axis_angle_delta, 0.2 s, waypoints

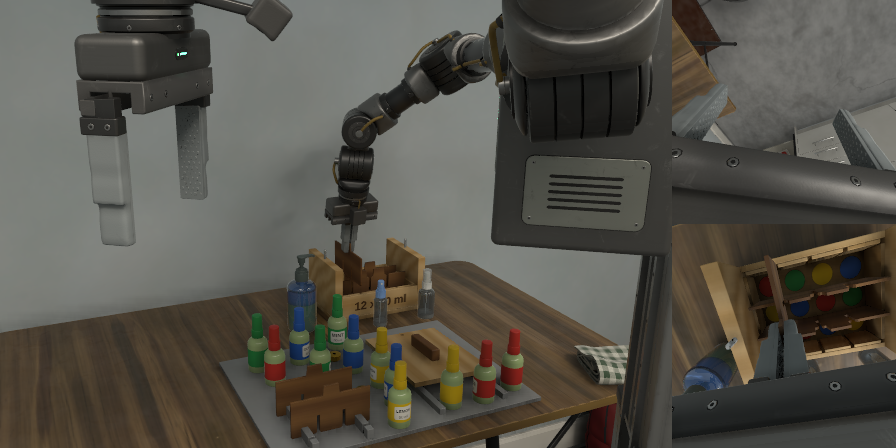R 460 -640 900, 12 -17 -98, -80 -60 1, 3. L 368 445 1300, 0 0 -100, 0 100 0, 110. Base. Camera 127 914 1441, 22 -93 -29, -97 -23 0

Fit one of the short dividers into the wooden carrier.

right position: -0.1 0.1 -1.4; rotation: -0.05 -0.94 -0.35 0.8; gripper: 0.0
left position: -0.1 0.1 0.0
base: 0.0 0.0 0.0
